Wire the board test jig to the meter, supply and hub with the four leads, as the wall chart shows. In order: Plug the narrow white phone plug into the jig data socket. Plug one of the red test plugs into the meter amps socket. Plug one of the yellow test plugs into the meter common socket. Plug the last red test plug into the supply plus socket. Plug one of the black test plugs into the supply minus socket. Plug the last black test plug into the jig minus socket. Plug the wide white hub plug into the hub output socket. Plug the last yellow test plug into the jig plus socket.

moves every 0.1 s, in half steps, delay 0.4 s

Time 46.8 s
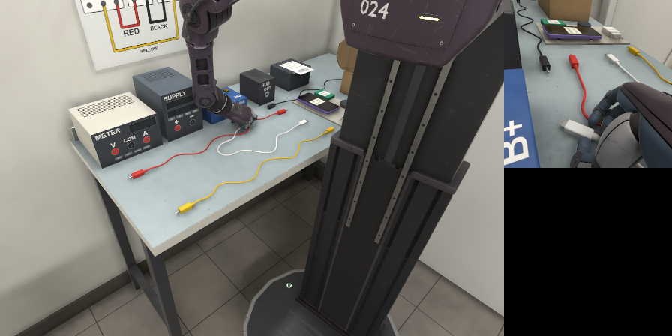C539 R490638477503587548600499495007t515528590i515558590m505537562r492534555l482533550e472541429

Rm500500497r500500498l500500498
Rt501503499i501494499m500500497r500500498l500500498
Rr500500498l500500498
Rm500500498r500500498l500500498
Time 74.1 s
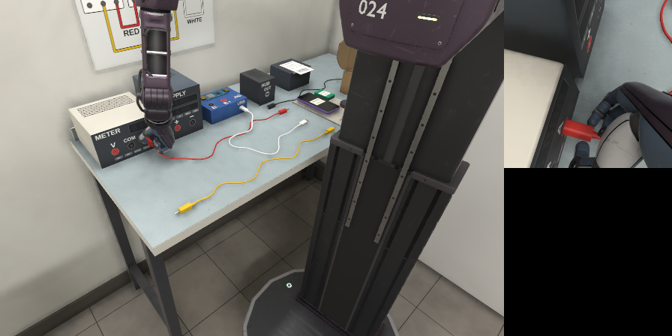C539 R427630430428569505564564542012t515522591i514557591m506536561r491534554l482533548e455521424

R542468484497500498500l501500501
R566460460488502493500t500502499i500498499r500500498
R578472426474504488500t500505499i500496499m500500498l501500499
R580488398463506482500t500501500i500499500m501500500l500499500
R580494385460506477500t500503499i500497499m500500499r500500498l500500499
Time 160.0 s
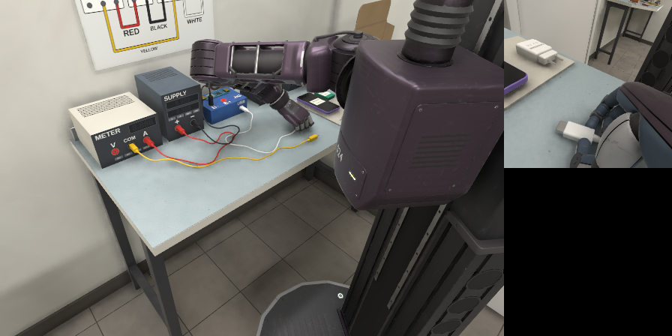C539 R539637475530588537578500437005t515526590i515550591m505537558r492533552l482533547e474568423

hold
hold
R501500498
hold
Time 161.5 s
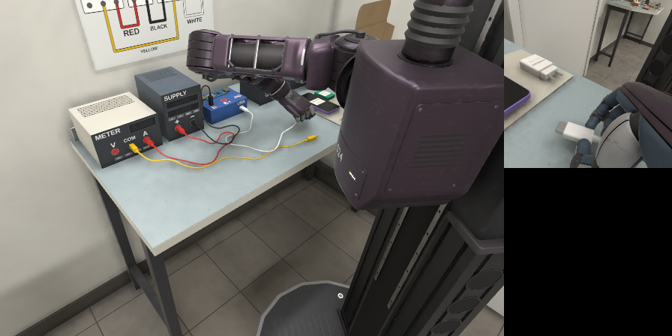C539 R538628476529588538580500440006t515526590i515551592m505538554r492534549l482534544e472561422

R478484539501432498500t501507497m500500499r500501499l500501499
R481506538500434500500i501493497r500501499
R480530540500432500500t501508497i502492496m500500499r500501499
R479552541500432500500
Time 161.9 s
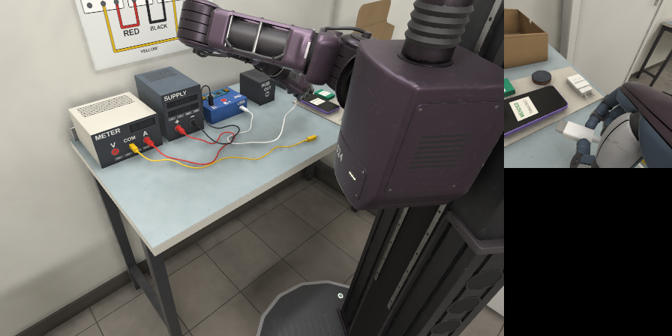C539 R534613482511588546597500476005t515526590i515550592m505538554r491535549l482534544e472545417

R476570542500432500500t501509497
R474578541500438503500i501491496
R470566540500458503500
R471544535502480501500e516538535
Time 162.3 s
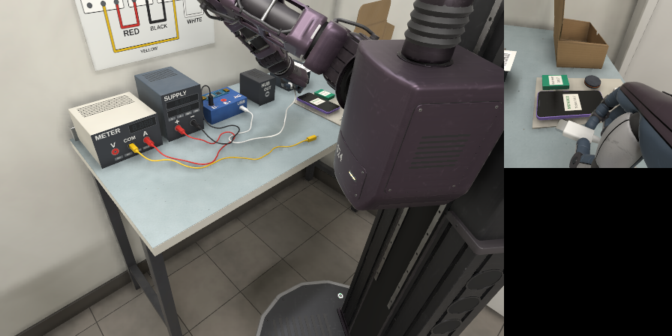C539 R529613490490588546598500521005t515526590i515550591m505538553r491536548l482535543e481528428

R480520523e500524513
R492506507500498500500
Rt501506497i501494497
Rt500504498i500496498
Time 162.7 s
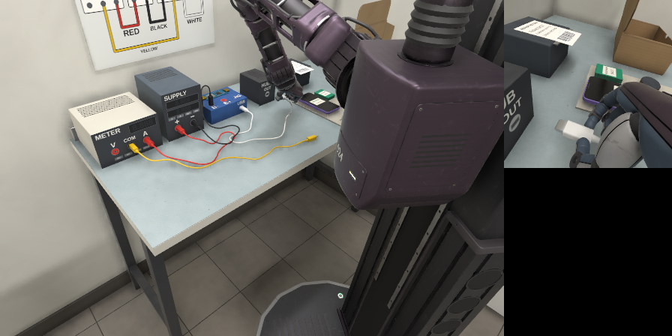C539 R524626497474589539583500555005t515527591i516550592m506538553r491536547l482535543e494531446

hold
R498498503t500506497i501494496m500500501r500500501
R492498511498498496500t501509496i502492495
R485498519496498492500m499500500r500500499
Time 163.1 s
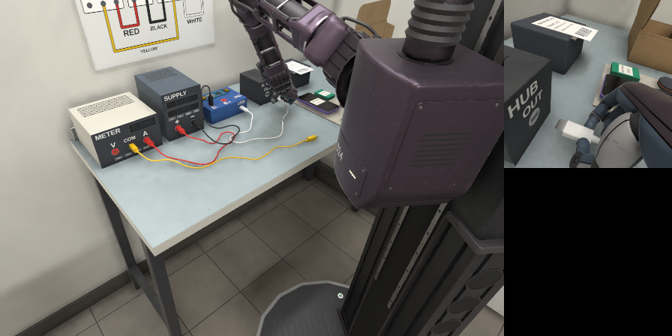C539 R520630501472588537580500560005t515526591i516550592m506538553r491536547l482535543e494534447

R483498519496498492500m500500499r500500499
R486500515496498495500i501491496
hold
R499498502
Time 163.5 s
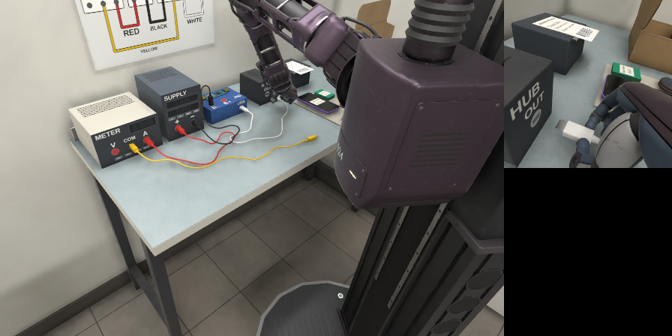C539 R520630503472589537580500560005t515526590i515550592m506538554r491536548l482535543e493534447

hold
hold
hold
hold
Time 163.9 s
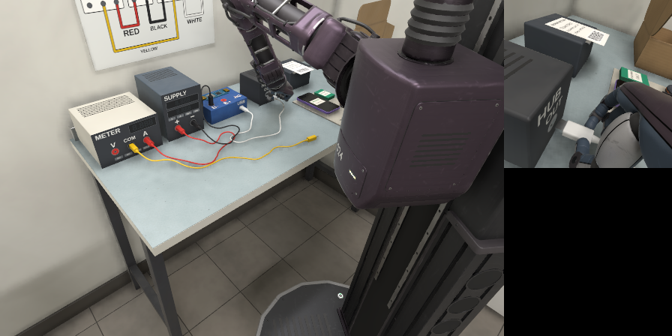C539 R517630506475591534579498561005t516526590i515550592m506538553r491536547l482535543e491536445

R498498499500498500500
R497498498499496502500
R496498502
R495498504499498502500
R494498505
R494498505
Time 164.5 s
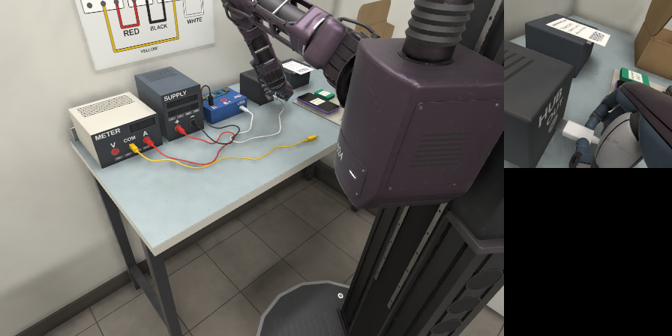C539 R517630506475591534578498562005t516526591i515550592m506538553r491536547l482535543e491536445

hold
Rt501511495i502490494
R496500502t501513494i502488493
Rt502515493i503486492
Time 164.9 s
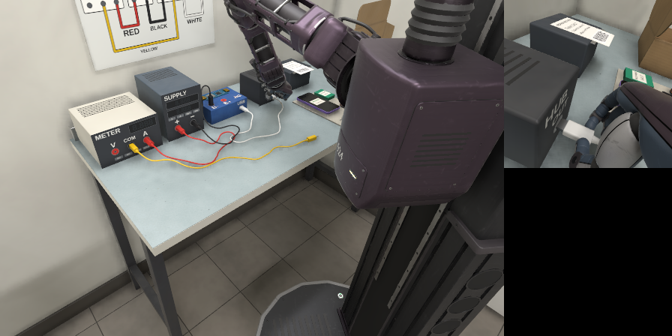C539 R516630506474591532578500563005t516526590i515550592m506538553r491536547l482535543e491535445

Rt502516492i502485490
Rt503518491i501483488
Rt504518490
R497500500t505520488i504481486
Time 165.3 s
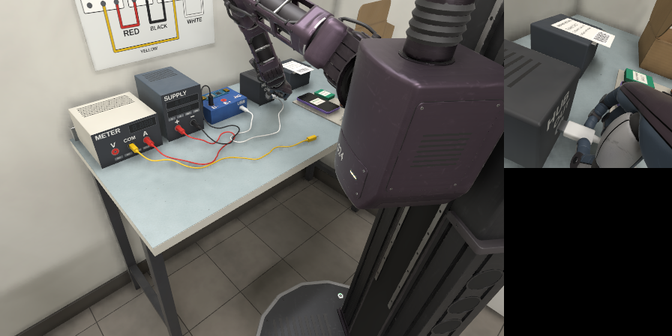C539 R516630507474591533578500563004t515527590i518550592m506538553r491536547l482535543e491535445

R495500504499500502500t505521488
R491498506495500504500i505480486
R487498510495498506500
R487498510496498505500
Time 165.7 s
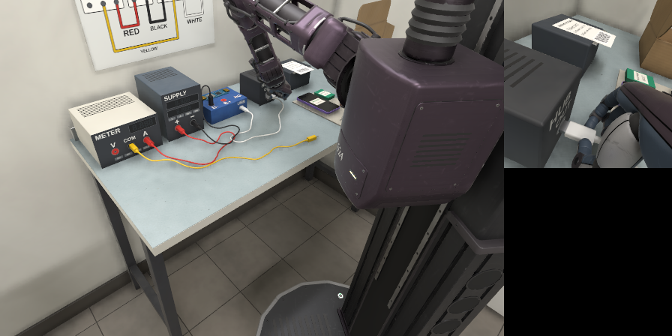C539 R515630507474591533578500563004t514527590i515550592m506538553r491536547l482535543e491535445

R488498509
hold
hold
hold
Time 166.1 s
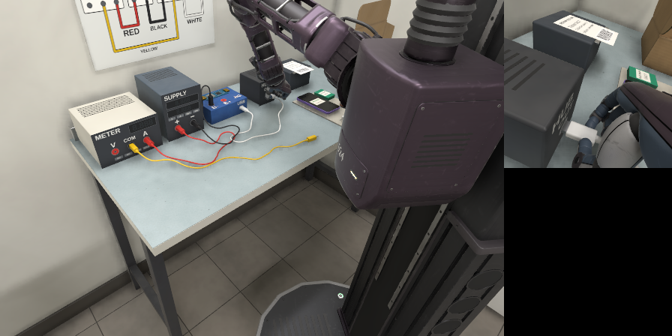C539 R515630508471591530577504563004t513527590i515550592m506538553r491536547l482535543e493534446

hold
hold
R483500510500500503500t506521487i505480485
R478500513499500504500t506522487i505479484
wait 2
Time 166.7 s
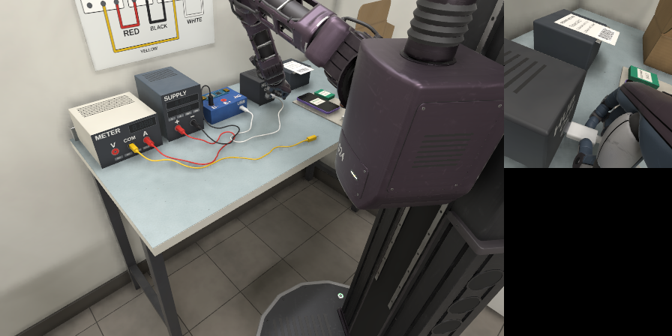C539 R515630508471591529578504563004t513527590i515550592m506538553r491536547l482535543e494534447

R484498508500498500500t505521487
hold
hold
hold
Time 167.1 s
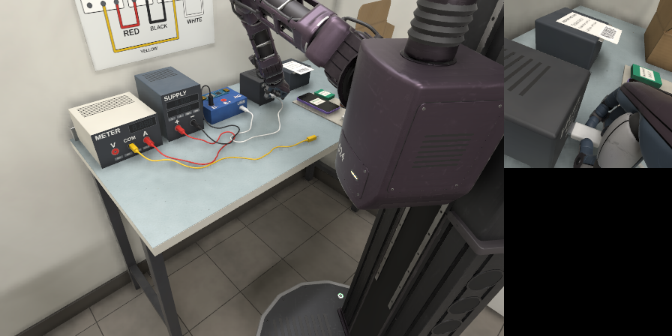C539 R514630509470591529578506562003t512528590i515550592m506538553r491536547l482535543e494534447

R493498502t507524484i506476481
R498500499t506520488i505480486
Rt502507497i502492496
R500502497t500499500i500501500
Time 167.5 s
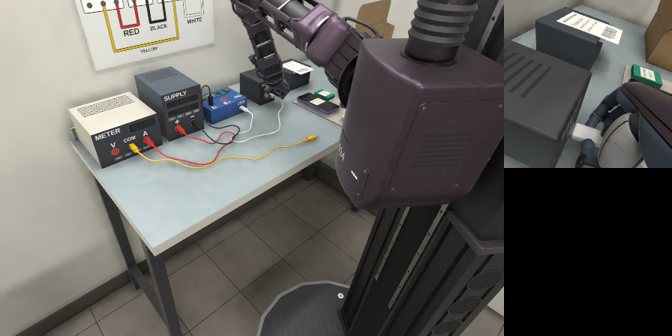C539 R514630509470591528578507562003t511528589i515550592m506538553r491536547l482535543e494534447

R503502492507498500500t500497500i500503500
R512504484513496500500t500495500i499505500
R520506477516496499500t501492501i499507499m500499504r500500501l500498502e508506509
R521504476513496500500t502494500m500499506r500498505l500499502
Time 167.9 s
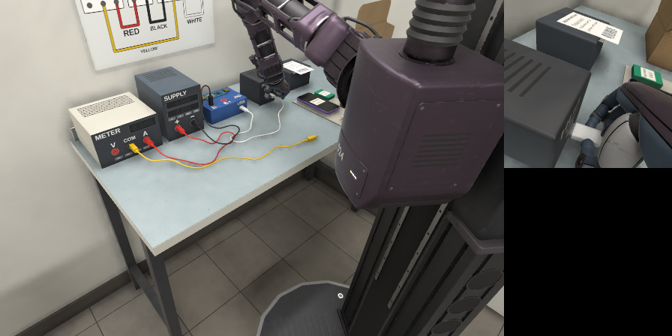C539 R514630509469591528578507563003t511528590i515550592m506538553r491536547l482535543e495533448

R513502482509496502500t503498501i500503500m500499506r500499504l500498505
R503500492504498501500t502501500m499500505
Ri500499500m499500504r500499503l500500503
R500498500t501506500i500494500r500499504l501500503
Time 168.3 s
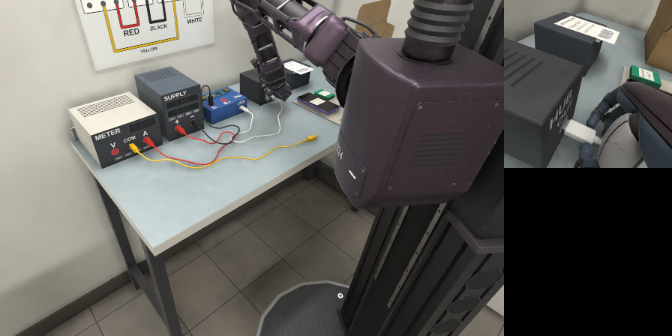C539 R515631507469589534576502565011t511523590i515556592m506537554r491536548l482535543e495534449

R501498498t501507499i500495499l501500502
Rt502511496i502490495m500500499r500501500l501500500
Rt501506500i501495500m500500501r500500501l501500500
Rt500501501l500500501
